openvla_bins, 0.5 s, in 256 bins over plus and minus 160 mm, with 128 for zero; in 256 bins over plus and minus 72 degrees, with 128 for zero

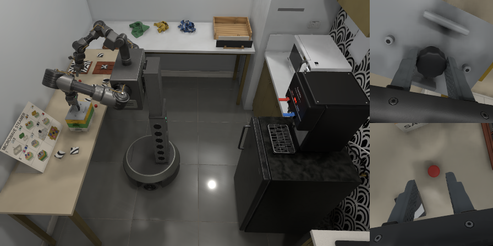R -942 -437 2266, -34 58 74, 14 -75 65, 40. L -799 -115 1897, 0 65 76, 12 75 -65, 38. Base. Camera 1522, 0 -65 -76

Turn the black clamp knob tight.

128 128 128 128 128 128 93 128 128 128 128 126 125 124 128 128 128
